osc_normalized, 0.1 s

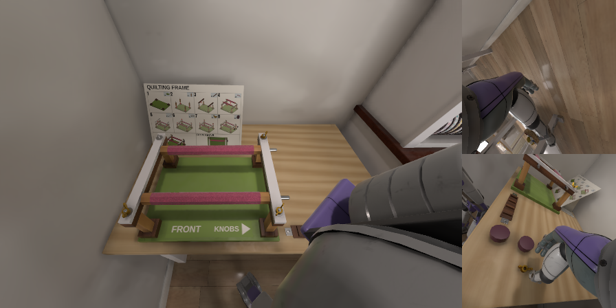R -29 -606 816, 1 0 -100, 88 48 1, 42, tips 15 18 124, 23 75 125, 6 75 125, -10 40 66. L -195 246 483, -65 -65 -40, 31 -70 64, 96, tips 15 12 123, 21 -106 124, 4 -106 125, -13 -107 122. Base. Head -40 50. Camera 139 -50 1326, 49 -42 -76, -64 -76 0

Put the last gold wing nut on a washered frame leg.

[-0.005, -0.001, -0.005, 0.000, 0.000, 0.000, 0.14, 0.000, 0.000, 0.000, 0.000, 0.000, 0.000, 0.000, 0.000, 0.000, 0.000, 0.000, 0.000, 0.000, 0.000, 0.000, 0.000, 0.000, 0.000, -1.00, 0.000, 0.000, 0.000, 0.000, 0.000, 0.000, 0.000, 0.000, 0.000, 0.000, 0.000, 0.000, 0.000, 0.000, 0.000, 0.000, 0.000]
